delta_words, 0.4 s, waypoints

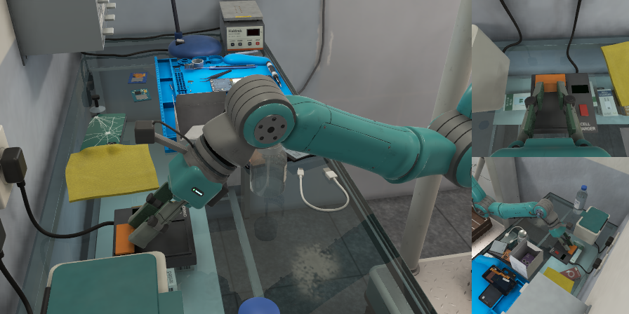R -133 452 513, -69 71 -13, -18 1 98, 24. Camera 496, 0 55 84, 100 0 0

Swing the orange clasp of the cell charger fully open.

R left 1 up 3 tipright 1 close 1
